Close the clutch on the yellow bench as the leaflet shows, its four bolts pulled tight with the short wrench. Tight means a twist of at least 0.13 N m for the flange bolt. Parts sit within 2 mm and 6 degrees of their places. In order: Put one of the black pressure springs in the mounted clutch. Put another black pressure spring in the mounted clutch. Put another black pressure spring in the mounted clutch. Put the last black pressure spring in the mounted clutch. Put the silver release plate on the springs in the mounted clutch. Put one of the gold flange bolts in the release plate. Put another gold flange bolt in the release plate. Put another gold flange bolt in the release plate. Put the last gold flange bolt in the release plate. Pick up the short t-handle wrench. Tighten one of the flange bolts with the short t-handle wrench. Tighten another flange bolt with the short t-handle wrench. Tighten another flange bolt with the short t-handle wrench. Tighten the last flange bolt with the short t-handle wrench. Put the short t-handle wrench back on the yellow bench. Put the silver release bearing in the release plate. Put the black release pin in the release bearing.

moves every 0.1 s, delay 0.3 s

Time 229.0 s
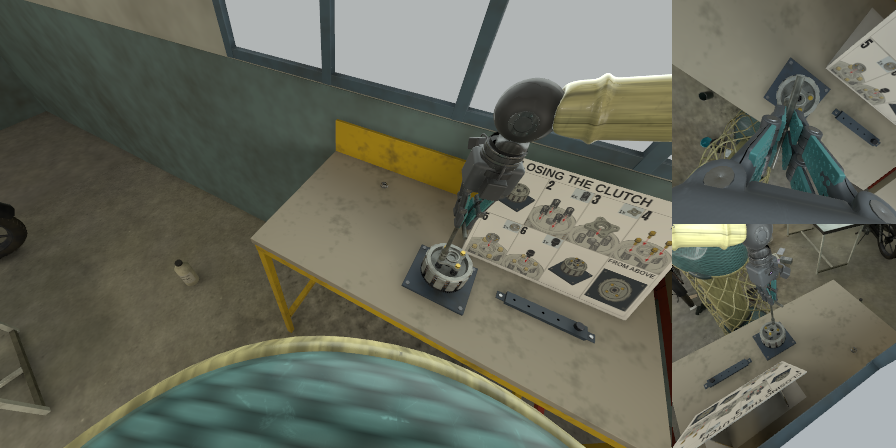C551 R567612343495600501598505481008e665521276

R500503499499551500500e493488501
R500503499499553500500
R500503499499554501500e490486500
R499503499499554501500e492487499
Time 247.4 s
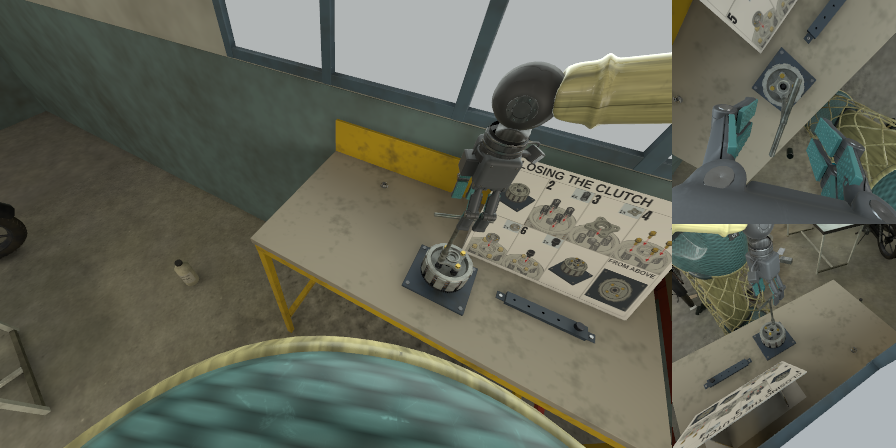C551 R567607343500600500499500400076e661514276

R499500500500448500500e506513502
R499500500500448500500
R500500499500447500500e505513502
R500500500500448500500
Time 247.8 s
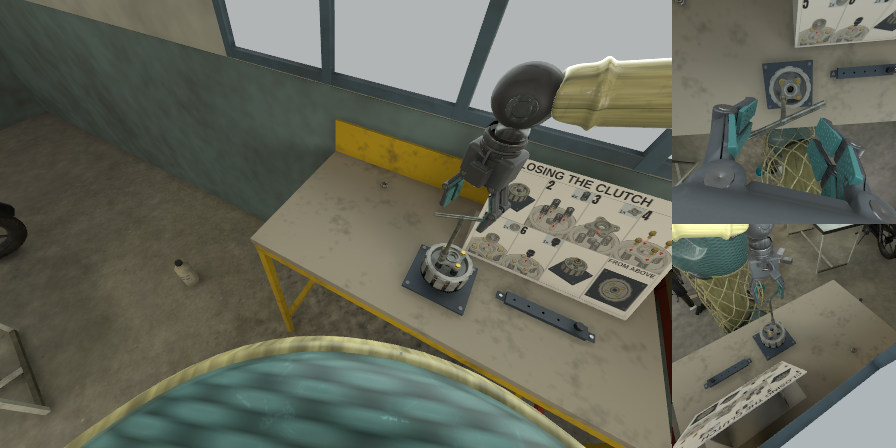C551 R567607343500600500571499429076e664520277

R500500500500448499500e504512502
R499500500500448499500
R499500500500450500500e504511501
R500499500500467500500
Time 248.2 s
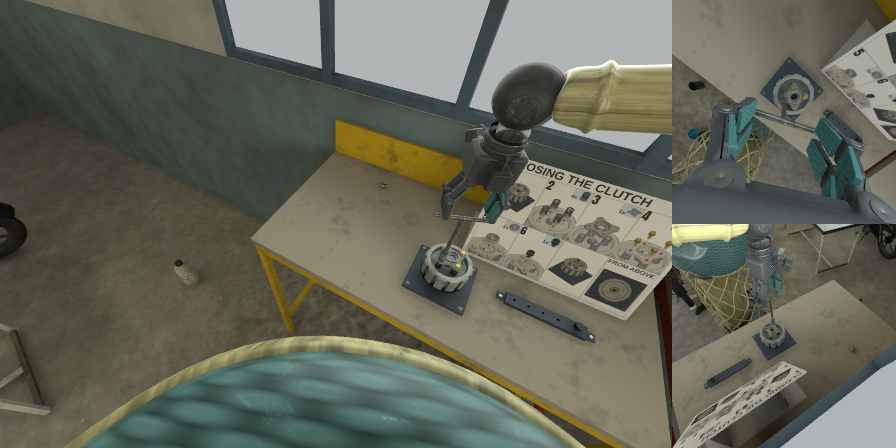C551 R568608343500600500600500501076e666526278

hold
R499500500500498500500
hold
hold
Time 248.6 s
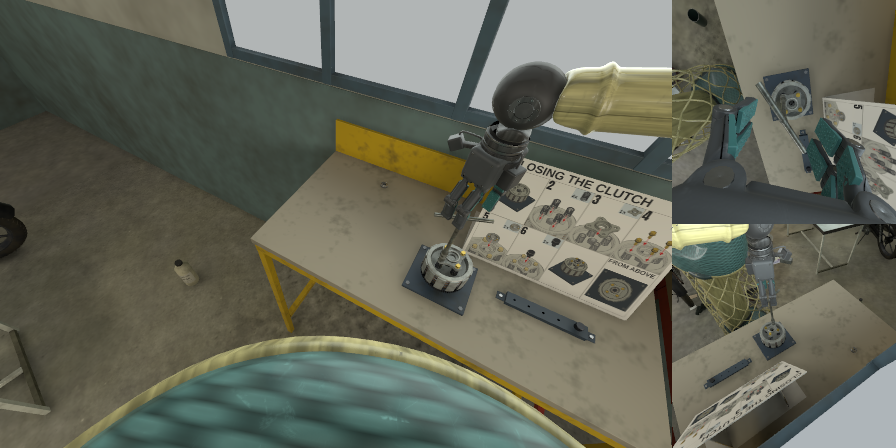C551 R568607343500600500583500556076e667530278

R499510499500492500500
R499519499500489500460
R500515500500510500460e500505504
R500505501500537500460e499498501
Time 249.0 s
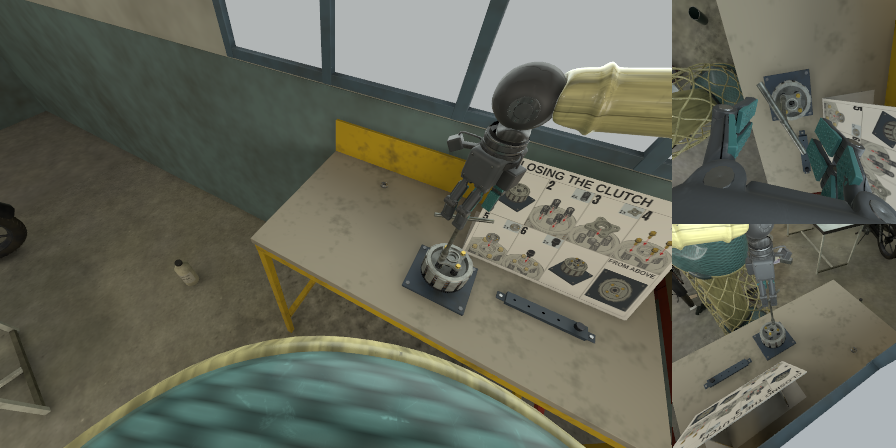C551 R568607343500600500582500557076e668530278

R499500500500550500460e497493500
R499499499500551500490
R499499500500551500490
R499499500500551500484e497490499
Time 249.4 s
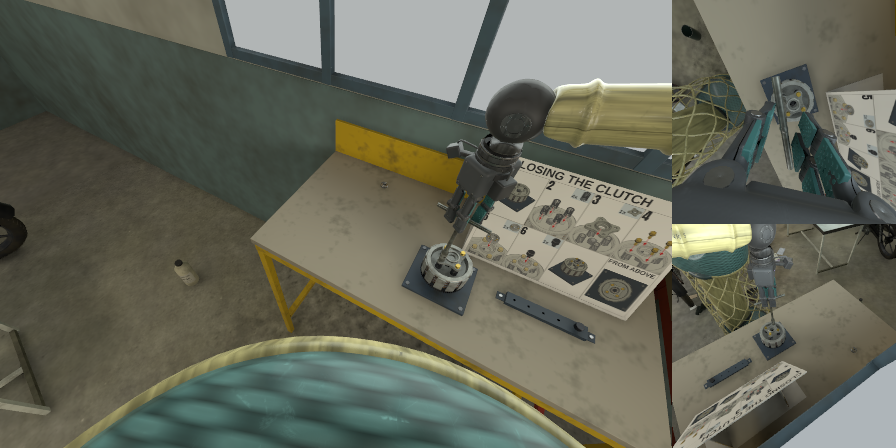C551 R567613343500600500595500532030e667531280

R499499500501551500500
R500500499501552500500e497491498
R500499500500552500500
R499499500500551500500e496489498
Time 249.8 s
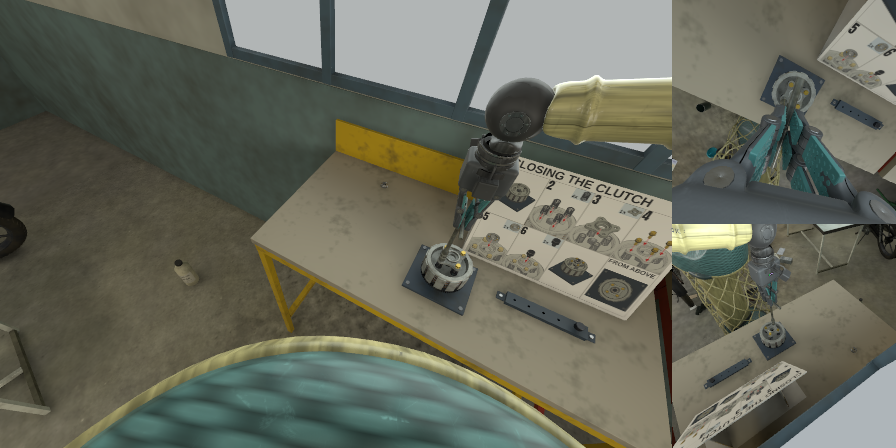C551 R567613343500600500591500458008e666526279

R499499500500551500500
R499499500501551500500e495488498
R499499500501551500500
R499499500501552500500e494487498
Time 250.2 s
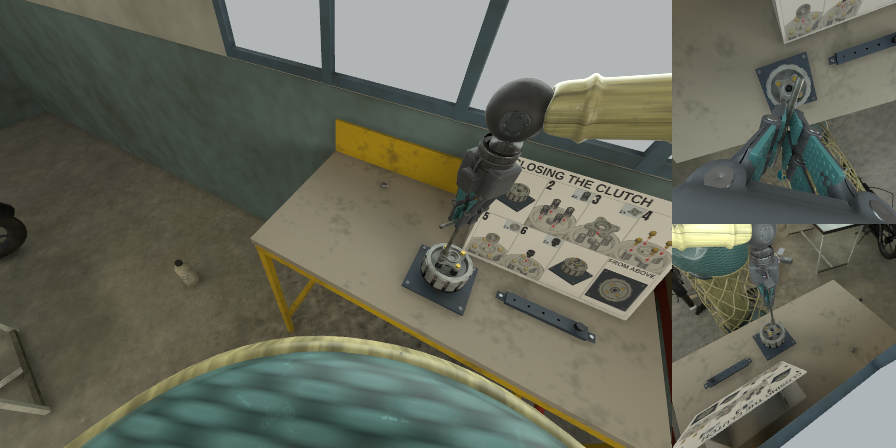C551 R567613343500600499534499406008e664522279

R499499500500552500500
R499499500500551500500e494485497
R499499500500551500500
R499499500500551500500e493484497
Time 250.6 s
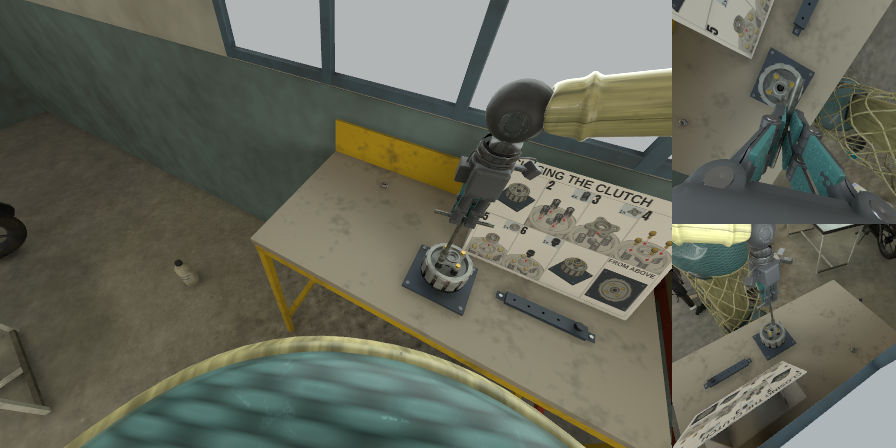C551 R567613343500600500458500409008e661516278

R499499500500551500500
R499499500500553500500e490483498
R499499500501554500500
R499499499501554500500e488480496
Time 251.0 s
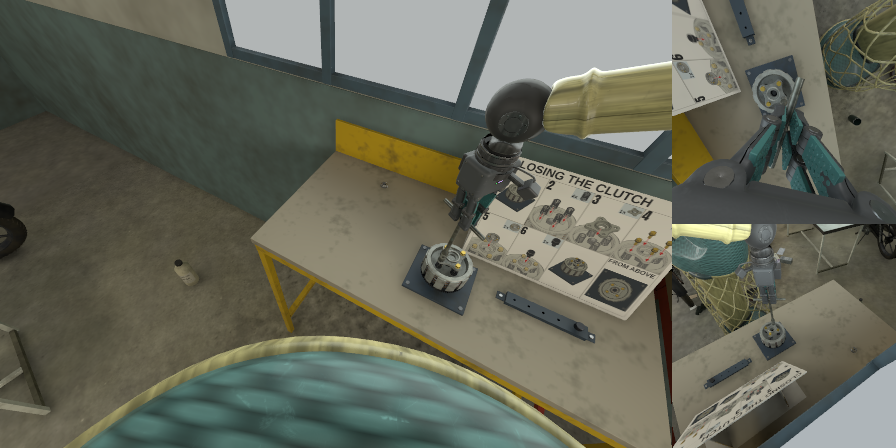C551 R567613343500600500411500455008e658510277

R500499500500554501500
R500499500500554501500e484478497
R499499500500554500500e481476498
R499499499500554500500
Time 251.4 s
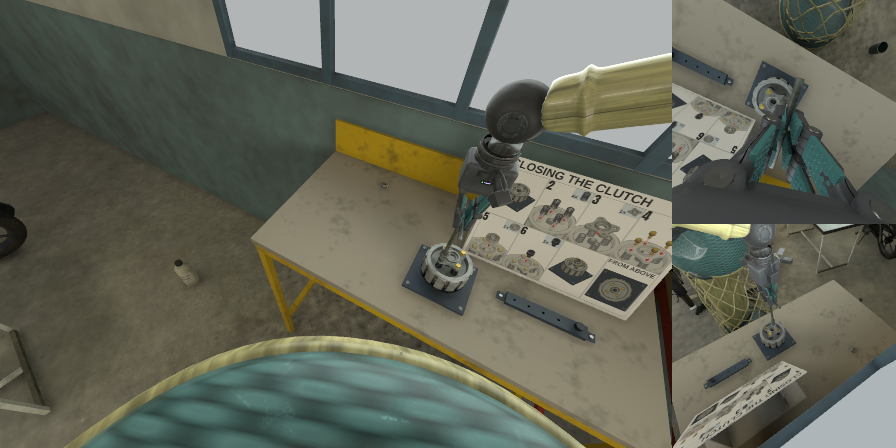C551 R567613343500600501410500543008e652501276

R499499499500553500500e475474498
R499499499500553500500e473474499
R499499500499549500510e473475499
R499499500499530500507
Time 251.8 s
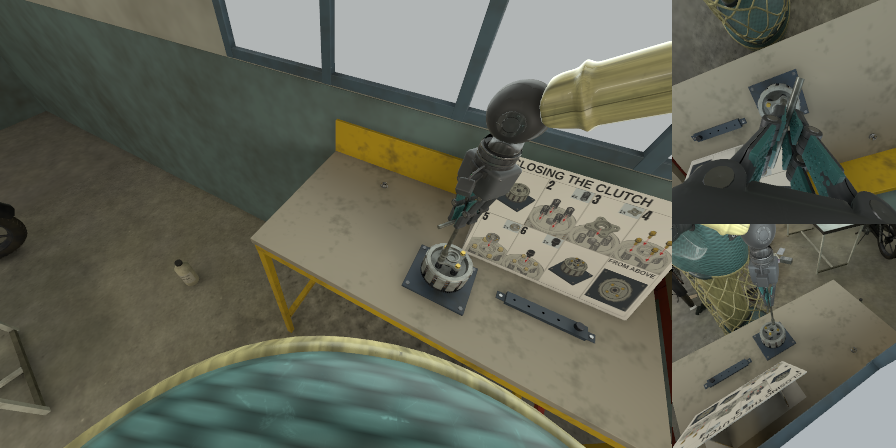C551 R568613343500600501469499595008e644491275

hold
hold
R501497500500498500540
R500489500500491500540e508503493
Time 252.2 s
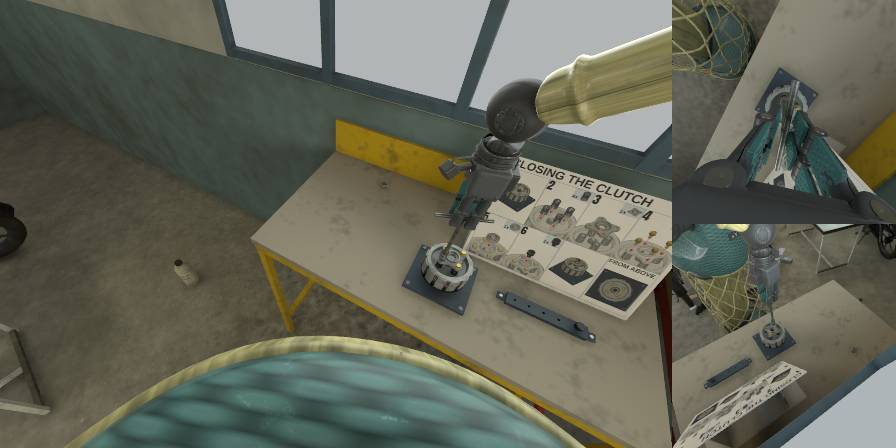C551 R567613343500600500525500597015e634482274

R499483500500480499540e515508491
R499488499500464499533e523517495
R500497500500452500500e527525501
R501501501500446500500e527528503
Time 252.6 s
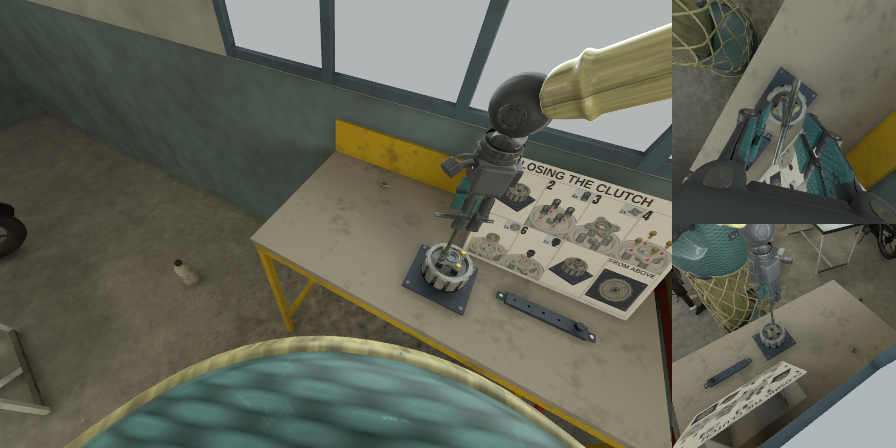C551 R568610343500600500516500599057e635482273

R500501501500445500500e524527503
R499500500500445500500e521526503
R499499499500445500500e519525503
R500500500500446499500e517523504
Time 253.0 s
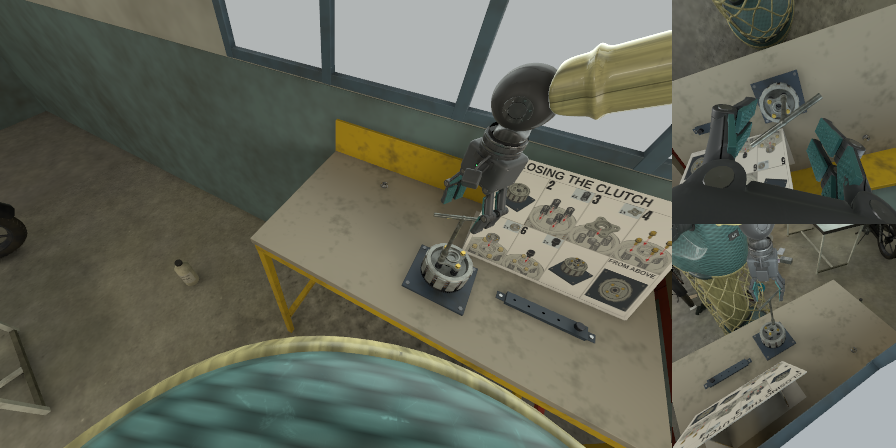C551 R567608343500600500446500584076e646491272

R500501500500447499500
R500500500499447500500e512520503
R499499500499448500500e512521503
R499500500500448500500
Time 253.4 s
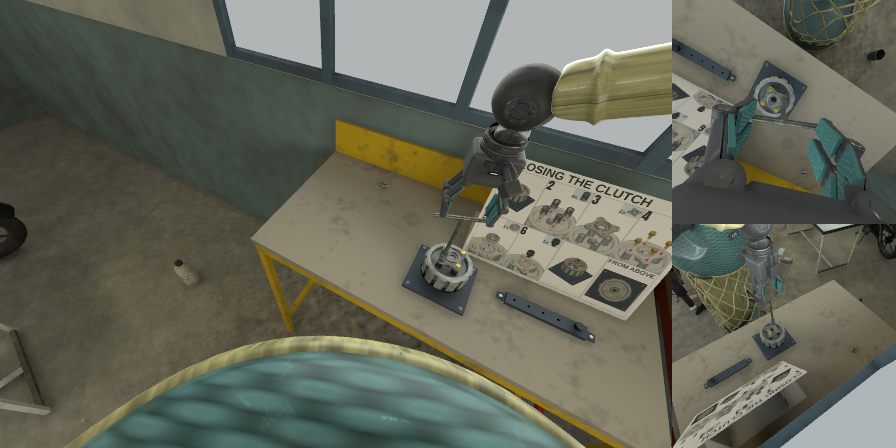C551 R567608343500600501402500518076e654502274

R500500500500448500500e509517503
R499500500500448500500
R499500500500447500500e508516503
R499500500500447499500
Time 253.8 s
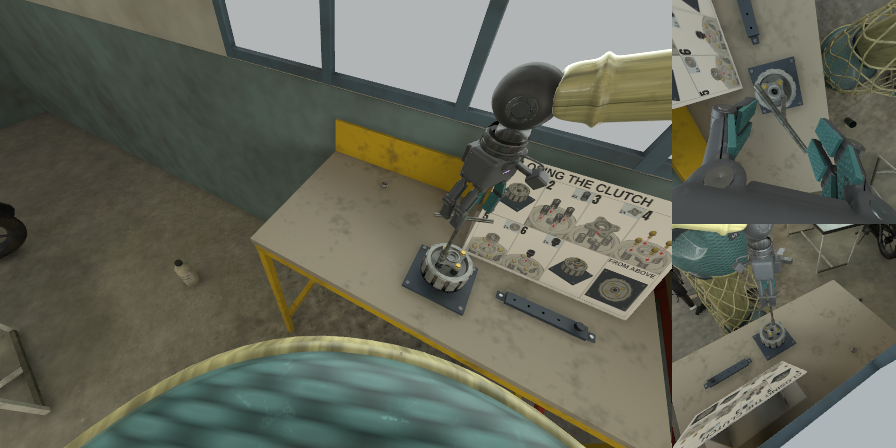C551 R567608343500600500413500450076e659510275

R500500500500448499500e507515503
R500500500500448500500
R500500500500448500500e506515502
R499500500500448500500
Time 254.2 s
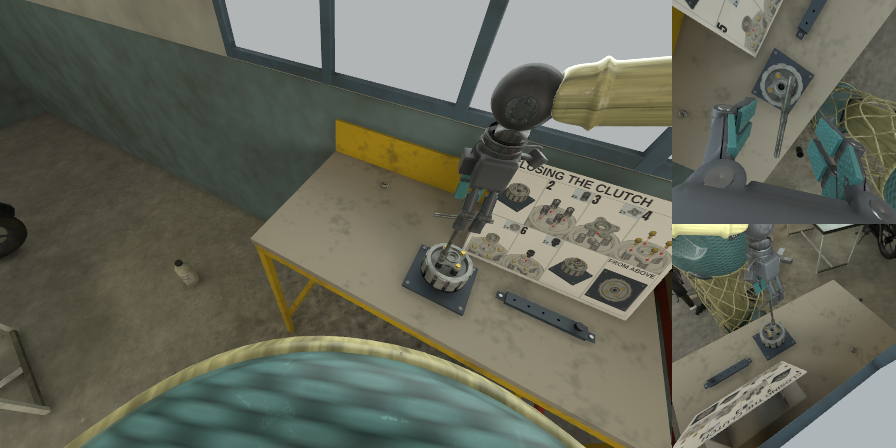C551 R567608343500600500485500401076e662517277

R499500500500448500500e505512502
R499499500500448499500
R500500499500448499500e504512502
R500500500500448500500
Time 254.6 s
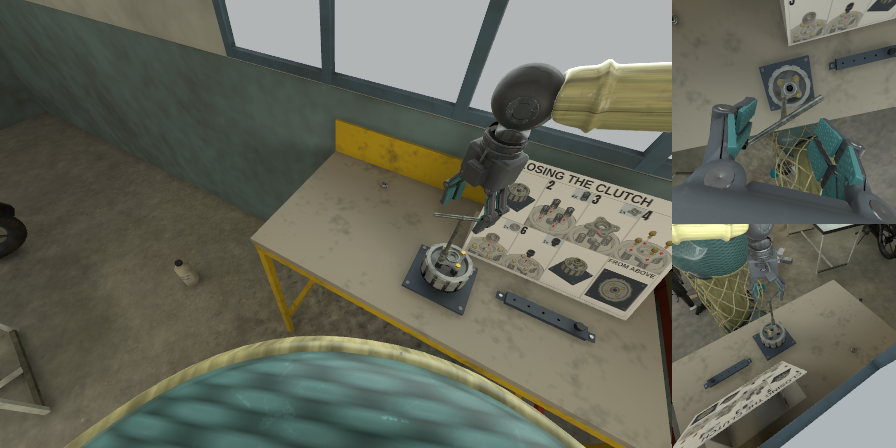C551 R567608343500600500560500420076e665523277

R500501500499447500500e504512502
R500500500500447499500
R499500500500448499500e504511502
R499499500500453500500
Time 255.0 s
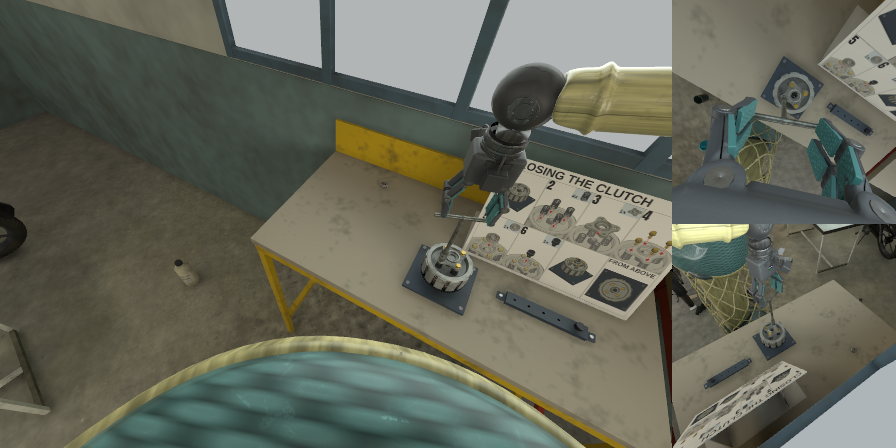C551 R567608343500600500599500486076e667528278

R499500500499471500500
hold
hold
R499501500500499500500
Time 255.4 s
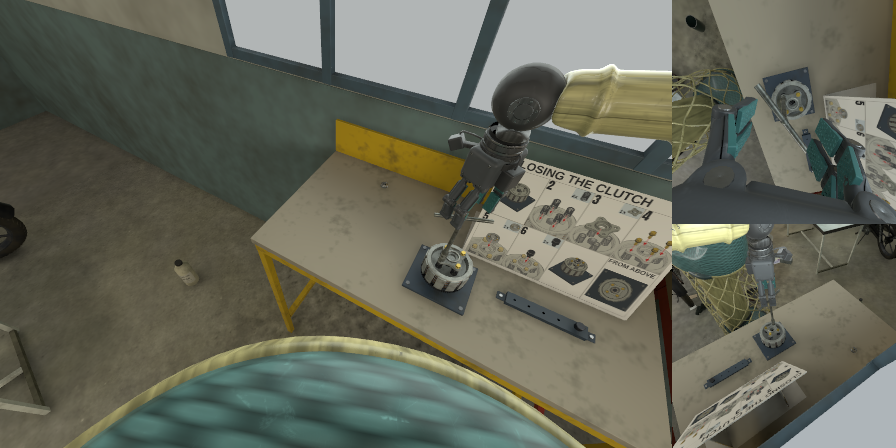C551 R567608343500600500584500555076e668532279

R500510500500492500500
R500517500500490500460
R500513501500511500460e501505503
R499505501501537500460e499499501
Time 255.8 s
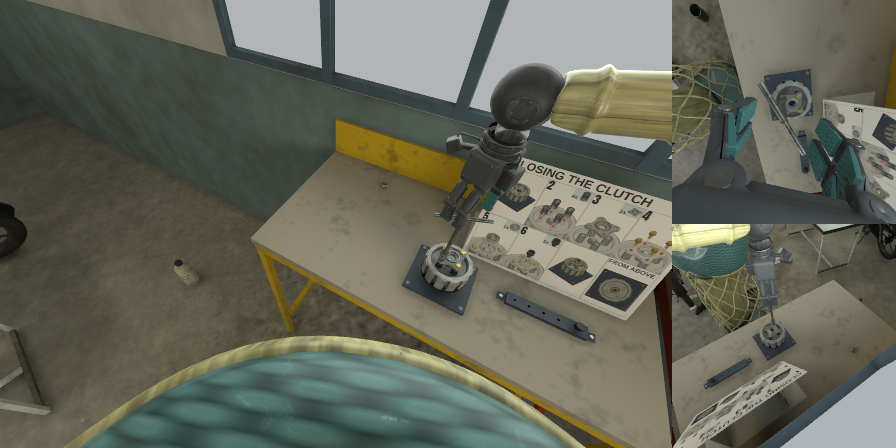C551 R567608343500600500580500560076e668532280

R498500500501549500460e498493499
R499499499500551500467
R500499500500552500500e498490498
R499499500500552501500
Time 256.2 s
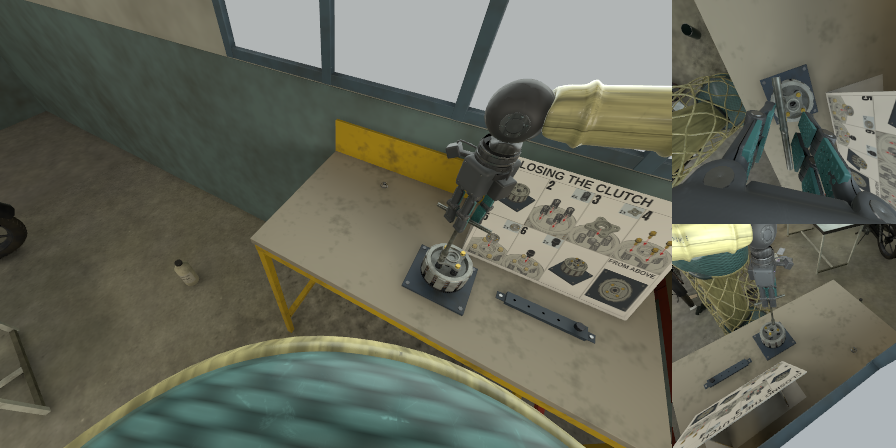C551 R567613343500600500594500534030e668534280

R499499500501552501500e498492498
R499499499501552500500
R499499500500552500500e497491499
R499499500500551500500
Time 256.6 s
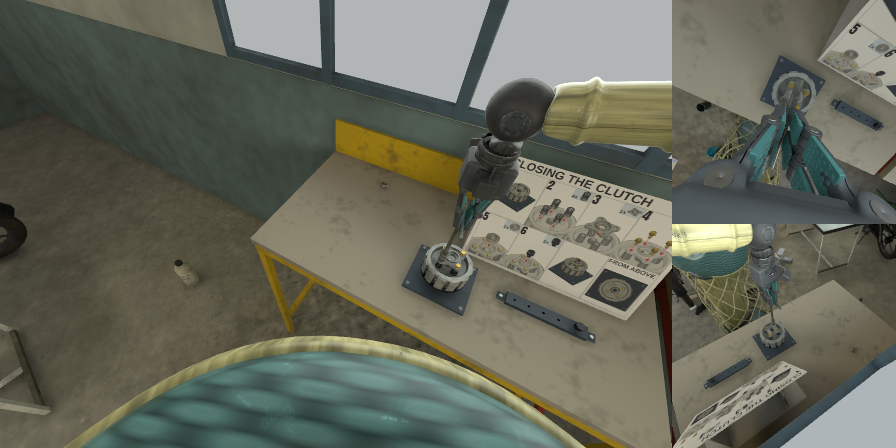C551 R567613343500600499591500458008e667529280

R499499500500551500500e497490498
R499499500500552501500
R499499500501552501500e496489497
R499499500501551500500
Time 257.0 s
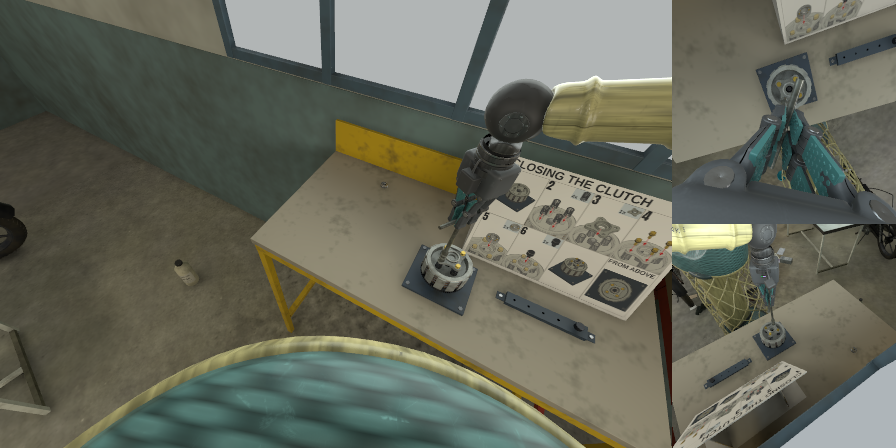C551 R567613343500600500535500406008e665525279

R499499500500551501500e495489498
R499499500500552501500e495490498
R499499500501552501500
R499499500501552501500e494487497
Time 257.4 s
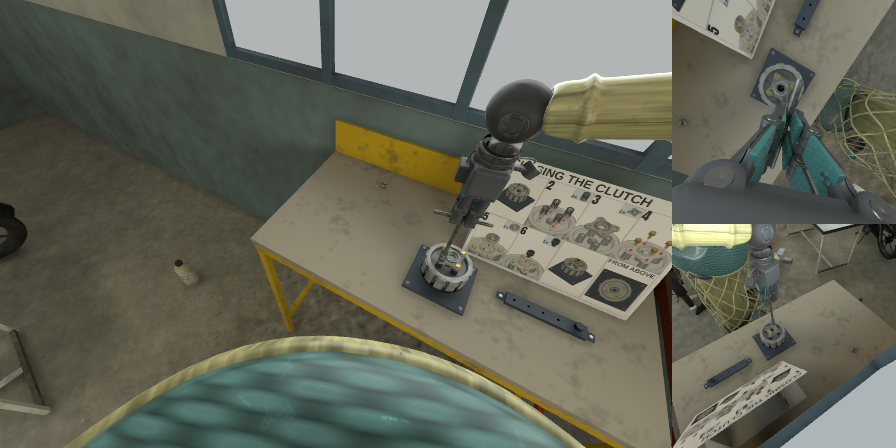C551 R567613343500600500459500409008e663520279

R498499500501551500500
R498499501501551500500e492486498
R499499501501552501500
R500499500501551501500e492485496
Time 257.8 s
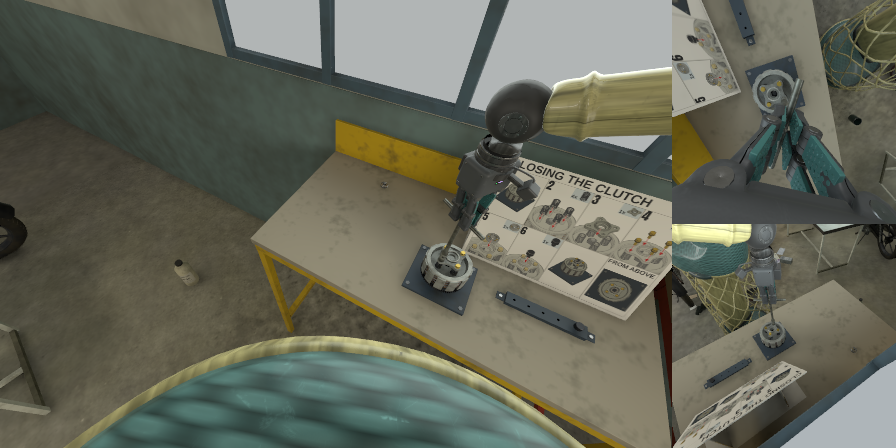C551 R567613343500600500407500464008e660515278

R500499500501551500500e491484497
R499499500501551500500
R499499500500552500500e486479497
R499498500500552500500e485479498
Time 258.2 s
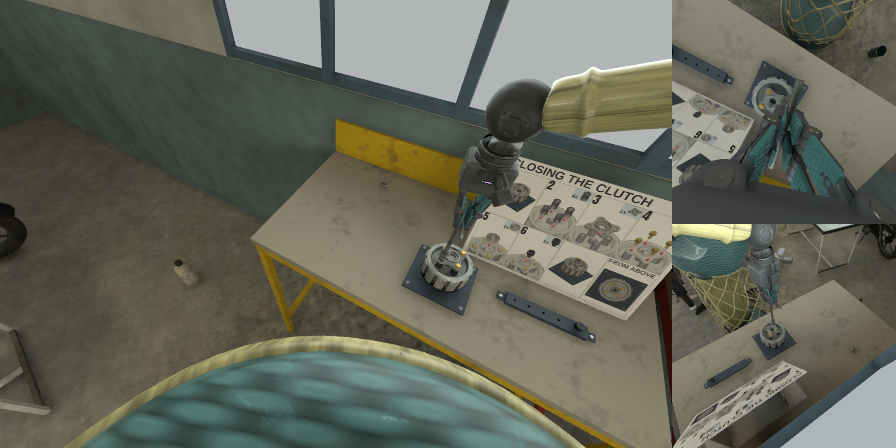C551 R567613343500600500408500540008e656508277

R499498499500552500500e484479498
R499498499500548500500
R499498499500530500500
R499498500500512500500e497496499
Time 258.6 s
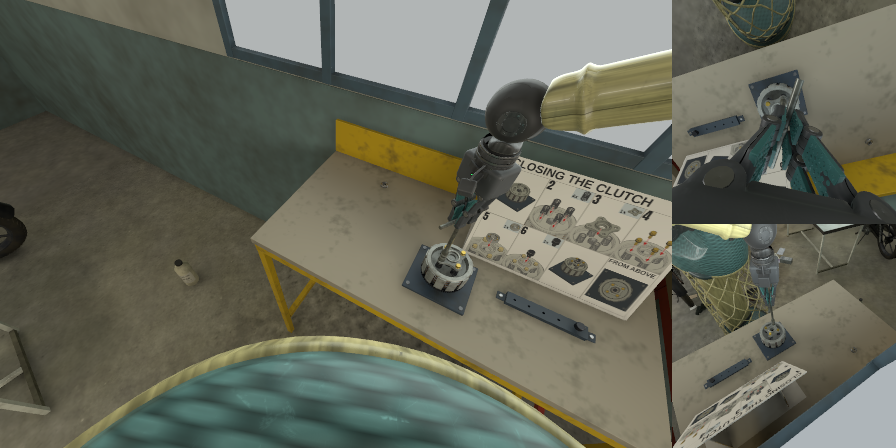C551 R567613343500600500454500589008e650499276

hold
hold
hold
hold
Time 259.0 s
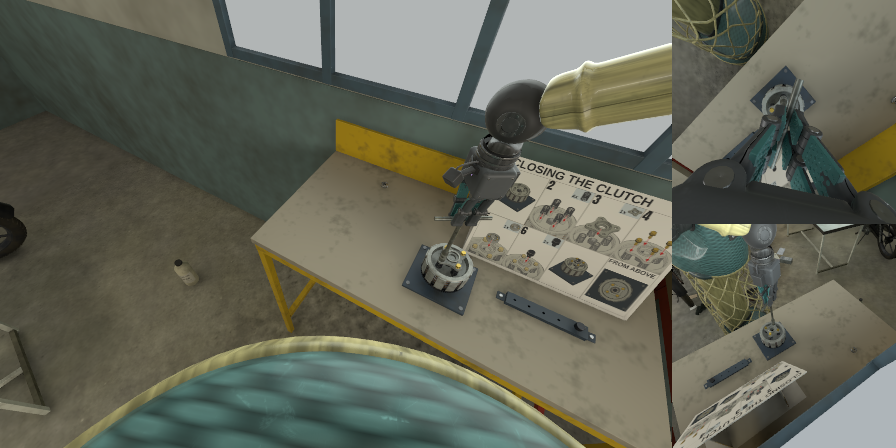C551 R568613343500600500498500600008e646493276

hold
R498497499
hold
hold
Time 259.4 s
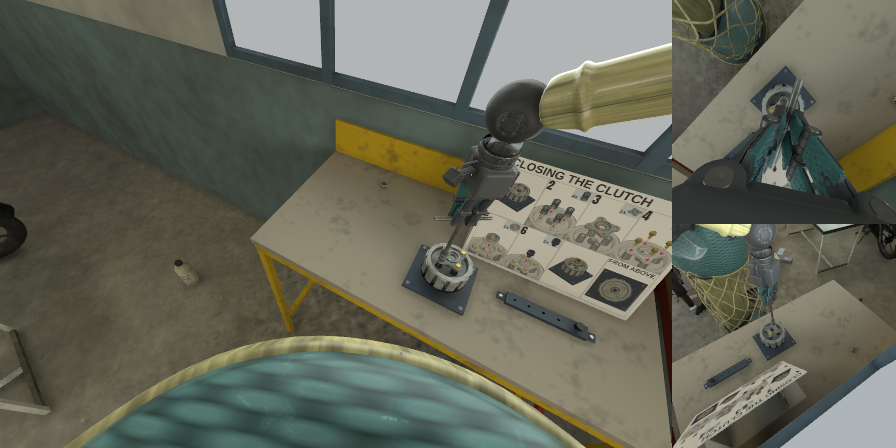C551 R567613343500600500498500600008e646494276

hold
R499496500500499500500
R499493500500497500500
R499486500500497500500
R499479500500495500500
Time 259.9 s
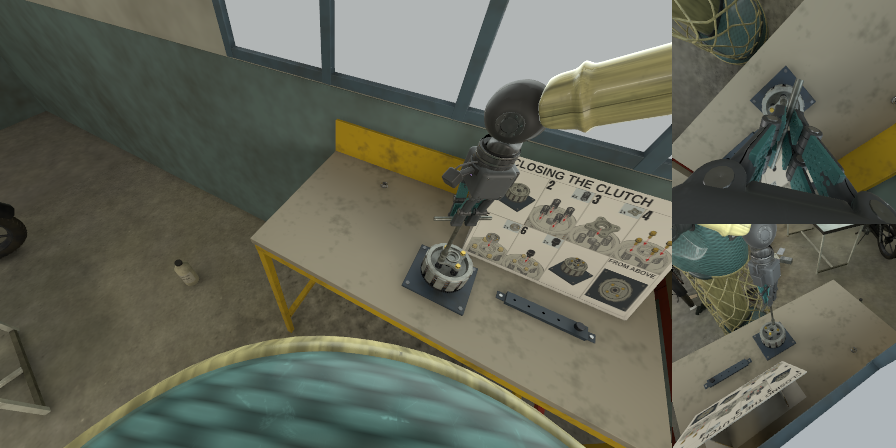C551 R567613343500600500498500600008e645493276

R499486499500477500500e512510495
R499496499500456500500e519522501
R501501501499448500500e519525503
R501501501500447500500
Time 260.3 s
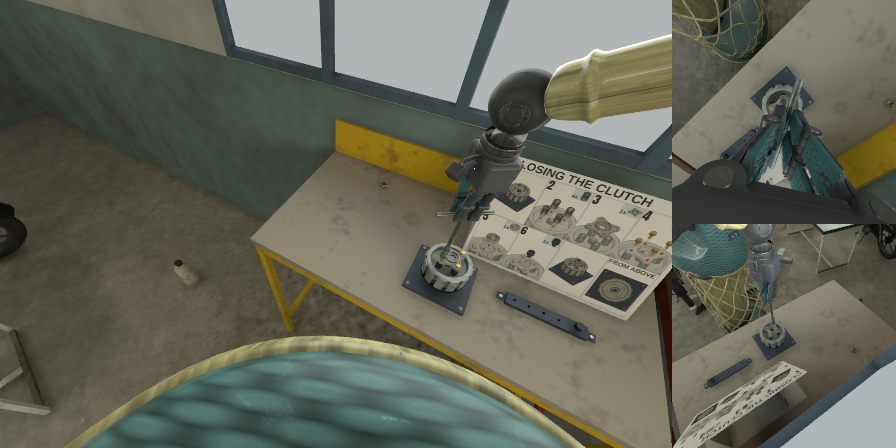C551 R567609343500600500492500600008e646493273

R499499499500447500500e515522502
R498498499500448499500e514521503
R499500500500448499500
R500501501499448500500e511518503
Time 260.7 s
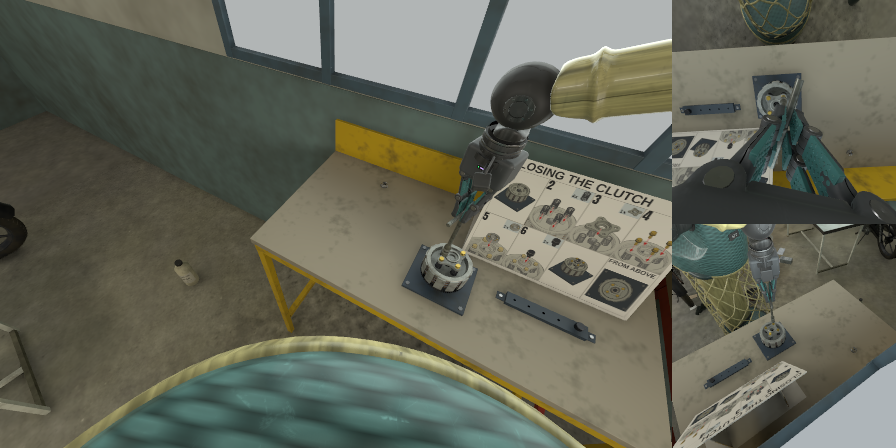C551 R567608343500600500428500570008e653502274

R500499500499447500500
R499499499500447500500e510518502
R499499499500447500500
R500500500500447500500e508516502
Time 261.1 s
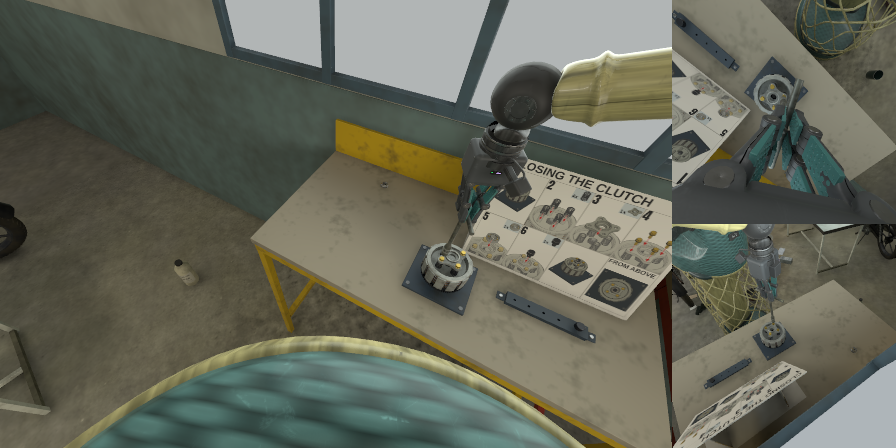C551 R567607343500600500400500498008e659510275

R500500501500448500500
R499500500500448500500e506514503
R499499499500447499500
R499499500500447499500e505513503
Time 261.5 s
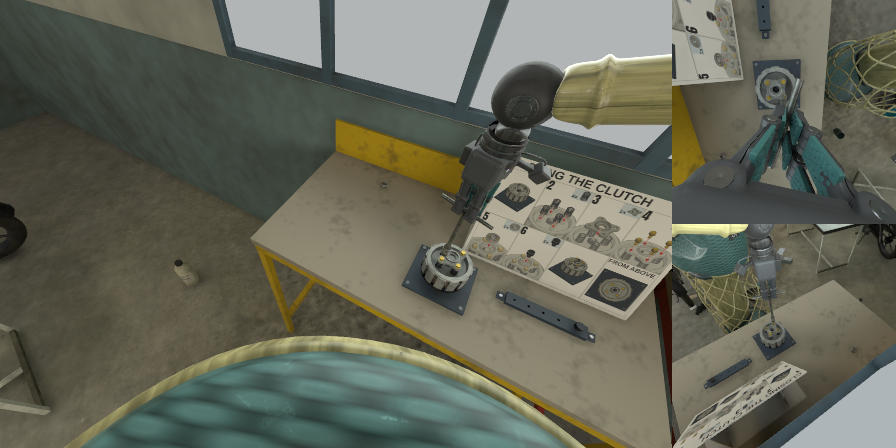C551 R567607343500600500432500427008e663517277

R500499500500448500500
R500499500500448500500e505513501
R500499500500448500500
R499500500500447500500e503511503
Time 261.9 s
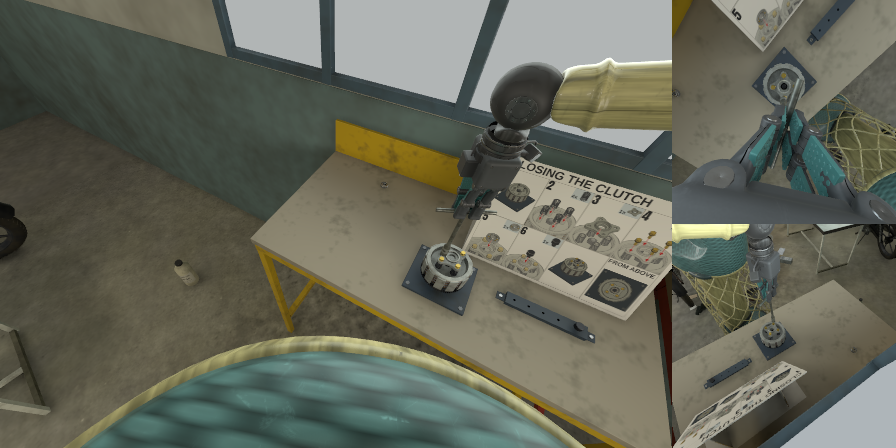C551 R567608343500600500505500400008e665523278

R501500499501451500500
R510501495505467500500
R518501490508482501500e521519469
R523501487510489501500e524524461
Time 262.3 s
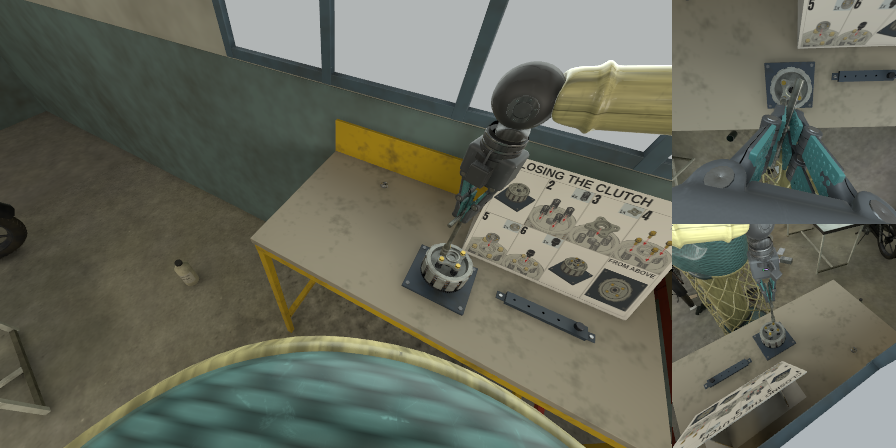C551 R567608343500600500574500433008e667528279

R523502488510490501500
R521502489510490501500
R520502490509490501500
R517503492508491501500
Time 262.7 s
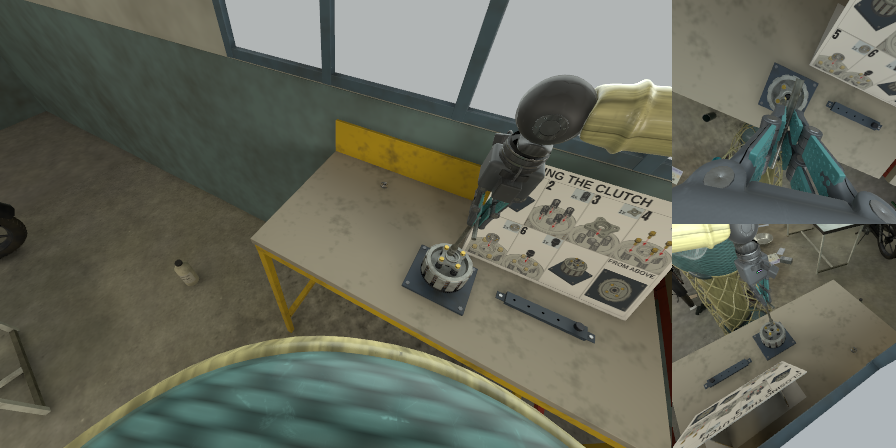C551 R574608340497599510593506464008e675536267

R512504494506494501500
R506504497
R502502499500499500500
hold
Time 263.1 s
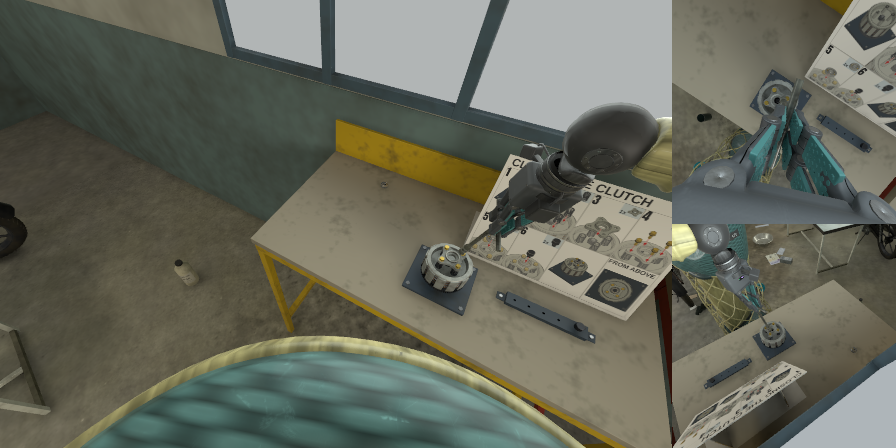C551 R583610336493597524597512480008e683547250

R499499499
R499499499501500500500
hold
hold
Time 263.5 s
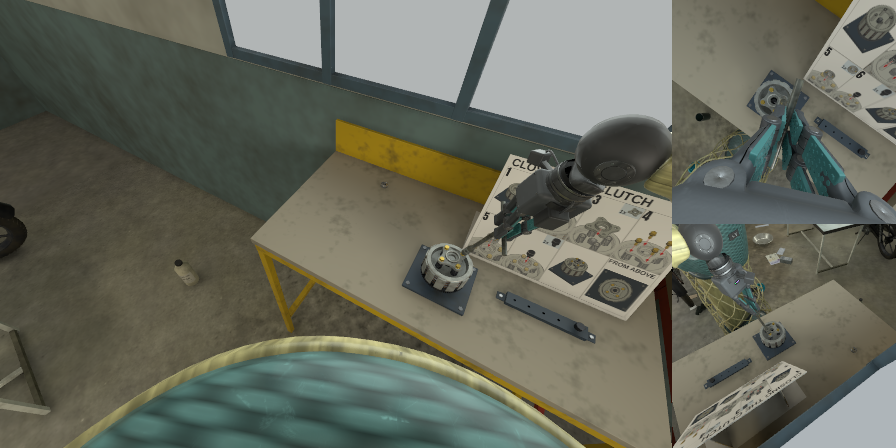C551 R585611335491596525598513483008e685549245

hold
hold
R500500500
hold
hold
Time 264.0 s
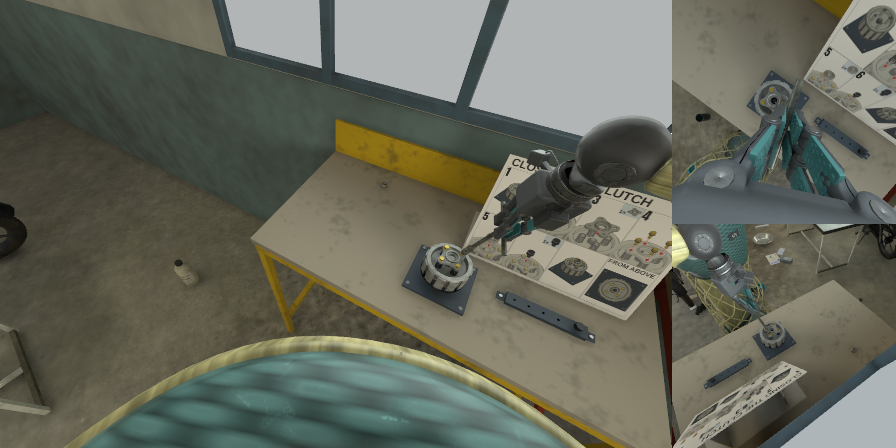C551 R585611335491596526598513483008e685550245

hold
R499501500
R500503499
R500502500
R499500501
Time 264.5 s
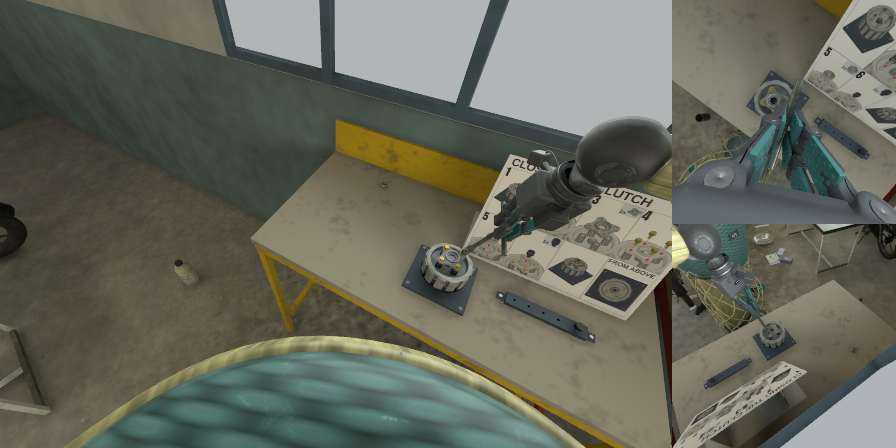C551 R585611335491596526598513483008e685550245

R498499502
R498499503
hold
R499500502500499500500
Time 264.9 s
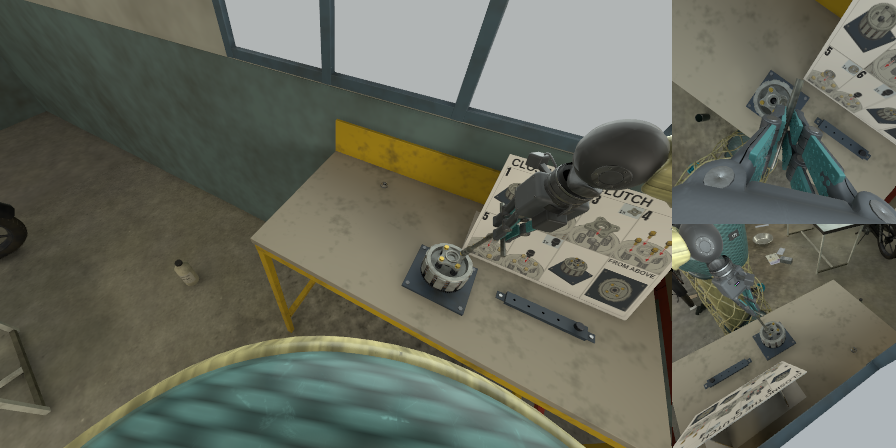C551 R585612335491596526598514483008e684550245

R499500501501496499500
R499499501502492498500
R499499501502490497500
R499499501502491497500
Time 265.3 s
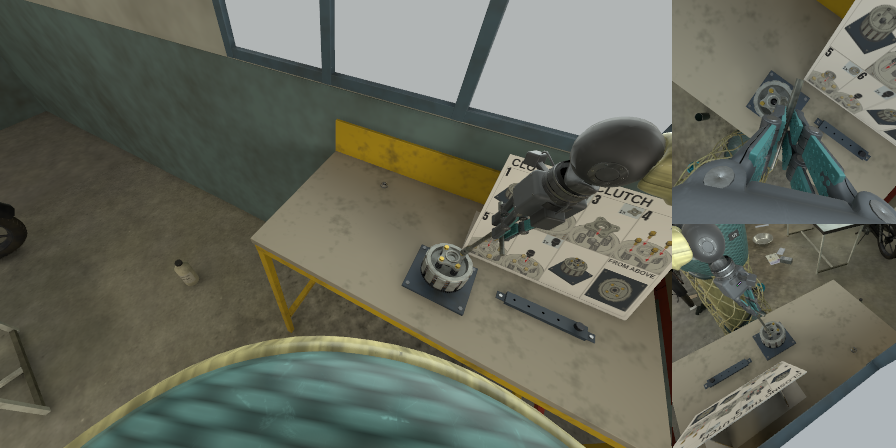C551 R585613336491596525598513484008e684549247

R499499501502499499500
R499499501501506502500
R499500501501509503500
R499500501501510503500e500505500
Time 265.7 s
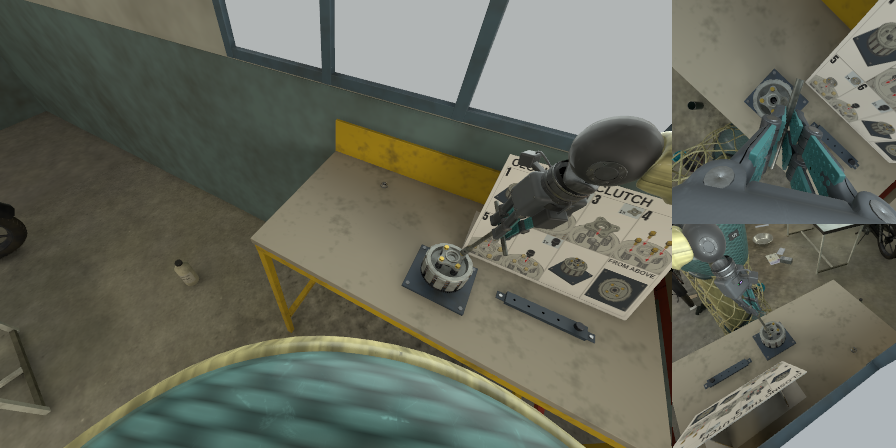C551 R585612336491596525599510497008e684549247

R499500501500511502500
R500500501500511502500
R500500501500510503500
R500500500501508502500
